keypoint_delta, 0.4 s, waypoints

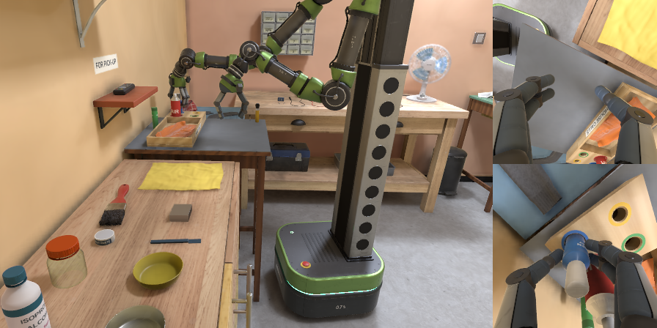R -332 357 1642, 0 100 0, 86 0 -51, 30, tips 0 -24 145, 12 23 146, -12 23 146. L -52 307 1246, 0 100 0, -94 0 -33, 59, tips 0 39 145, 12 -38 146, -12 -38 146. Base. Camera 1280, 1 38 93, 100 -2 0

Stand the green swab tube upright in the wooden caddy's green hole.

R499396494478500506509501481t500490501i500510500m500509500 L500500500496500499505500502t500501500i500500500m500500500 B500500500
